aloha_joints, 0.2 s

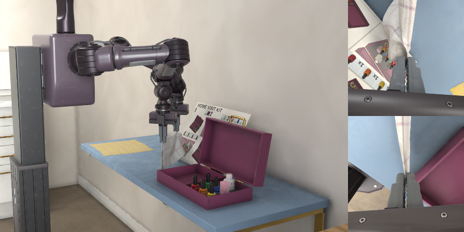R joints 97 28 -112 105 -70 1 120, 435 -97 157, 0 0 -100, 72 -69 0, 3. L joints 97 5 -123 57 -66 23 11, 600 75 156, -1 0 -100, -72 69 0, 3. Torso joints 813. Base. Camera -488 -1787 607, 49 85 -18, 87 -50 0
[1.687, 0.089, -2.144, 0.991, -1.145, 0.400, 0.191, 0.02, 1.691, 0.490, -1.959, 1.836, -1.225, 0.013, 2.095, 0.02, 0.813, 0.000, 0.000, 0.000]

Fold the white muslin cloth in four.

[1.688, 0.072, -2.150, 0.974, -1.140, 0.407, 0.171, 0.03, 1.698, 0.496, -1.966, 1.843, -1.220, 0.017, 2.112, 0.04, 0.813, 0.000, 0.000, 0.000]
